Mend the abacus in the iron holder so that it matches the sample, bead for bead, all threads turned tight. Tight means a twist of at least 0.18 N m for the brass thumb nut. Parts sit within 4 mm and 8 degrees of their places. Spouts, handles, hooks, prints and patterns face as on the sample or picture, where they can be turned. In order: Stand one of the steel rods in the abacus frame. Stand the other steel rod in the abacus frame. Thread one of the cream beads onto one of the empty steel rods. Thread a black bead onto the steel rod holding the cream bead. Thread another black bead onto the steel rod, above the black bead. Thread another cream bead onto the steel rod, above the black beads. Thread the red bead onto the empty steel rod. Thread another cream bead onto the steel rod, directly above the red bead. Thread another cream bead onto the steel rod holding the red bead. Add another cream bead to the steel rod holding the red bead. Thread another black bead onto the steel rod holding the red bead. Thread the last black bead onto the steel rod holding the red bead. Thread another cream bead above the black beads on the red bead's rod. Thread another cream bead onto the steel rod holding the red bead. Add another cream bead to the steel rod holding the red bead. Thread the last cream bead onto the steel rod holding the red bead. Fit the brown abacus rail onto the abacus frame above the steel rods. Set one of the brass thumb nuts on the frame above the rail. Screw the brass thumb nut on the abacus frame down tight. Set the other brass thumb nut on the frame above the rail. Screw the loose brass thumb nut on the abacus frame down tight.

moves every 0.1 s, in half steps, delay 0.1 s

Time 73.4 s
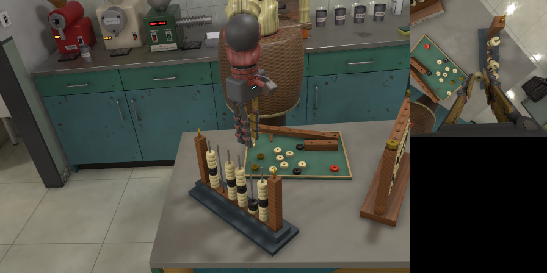C533 R514631445500600500425500434024e529514537

R488462437
R492474459
R496486482
R498492498
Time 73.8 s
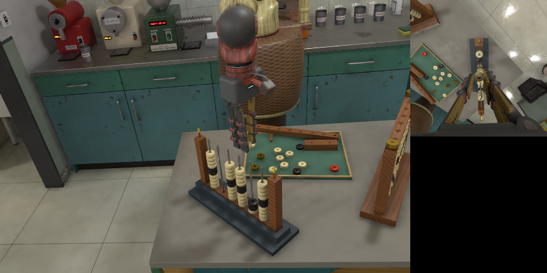C533 R512625433500600500425500434024e528520532

Re498512482
hold
hold
R504520496
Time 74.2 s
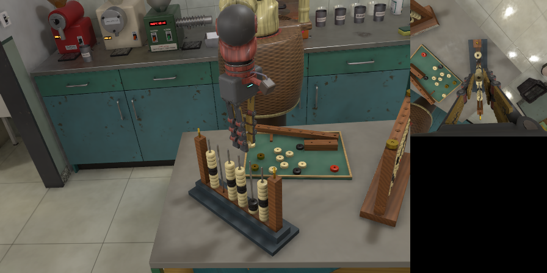C533 R512624433500600500425499434024e528520532

R511540493
R510548495
R506536499
R502524504
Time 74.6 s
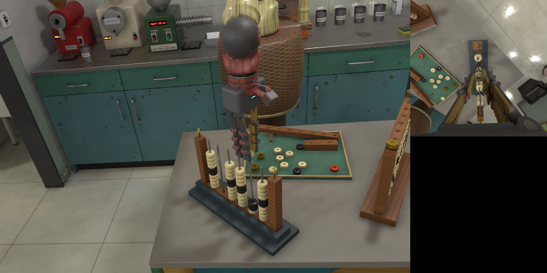C533 R513631431500600500425500434024e528525530

R499522506
R499534506
R500554504
R500574502
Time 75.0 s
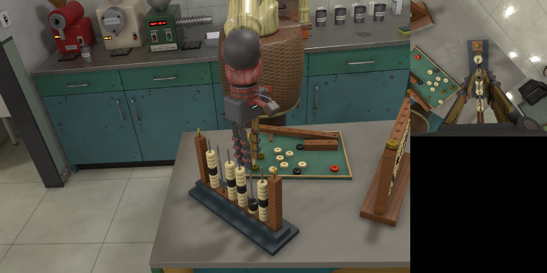C533 R513638431500600500425500434024e528528528

R500584500
R500586502
R499580506
R499562506
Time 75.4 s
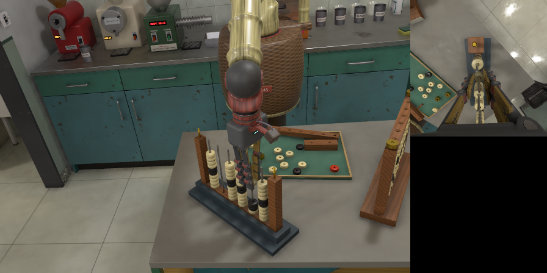C533 R513658431500600500425500434024e528540524

R500542504498500500510
R500518502
R500504504
R500496504500500500500
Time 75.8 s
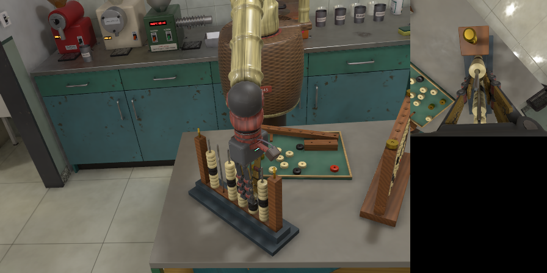C533 R513666431500600500425500434024e527544523

R500496504
hold
hold
hold
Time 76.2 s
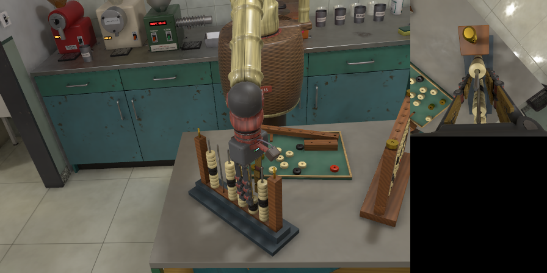C533 R513666431500600500425500434034e527544523

hold
hold
hold
R502496504
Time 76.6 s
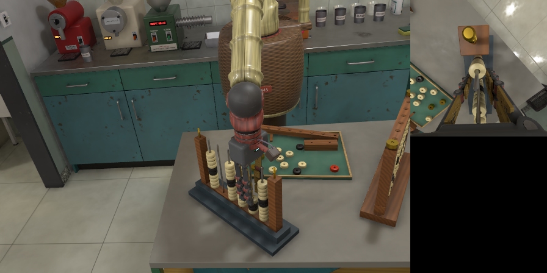C533 R513666431500600500425500434034e527544523

hold
hold
hold
R500464502
R500430502
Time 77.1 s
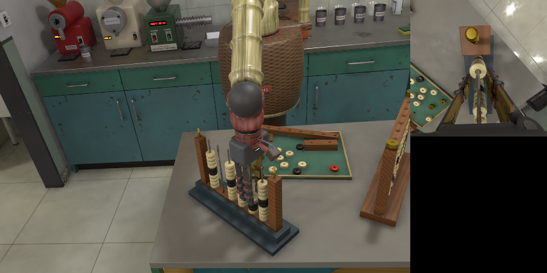C533 R514666431500600500425500434034e528543523

R500396502
R499386506500500500497
R500380504
R505386507502498498500
